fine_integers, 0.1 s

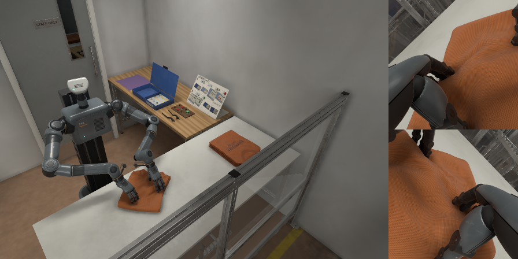R 613 -21 821, -1 1 -100, 97 22 -1, 96, tips 17 -10 123, 29 106 123, 6 104 124, -18 105 121. L 648 149 824, 0 1 -100, -100 3 0, 96, tips 17 13 122, 29 -106 123, 6 -107 124, -18 -107 121. Base. Camera 1685 -452 2195, -59 54 -60, 66 75 2
61282,-2097,82078,-19495,-24469,-62,9600,1677,-1026,12271,2909,10622,12331,560,10450,12431,-1778,10467,12085,64829,14908,82397,-21848,22548,85,9600,1675,1263,12164,2910,-10634,12335,560,-10746,12448,-1799,-10711,12133,0,0,0

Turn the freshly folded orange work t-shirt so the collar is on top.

61560,-2571,81872,-18926,-24875,86,9600,1683,-1033,12299,2916,10988,12106,560,10545,12443,-1761,10476,12083,64177,14703,82078,-22435,22148,157,9600,1696,1217,12172,2920,-10629,12328,560,-10391,12532,-1780,-10695,12139,15,0,3
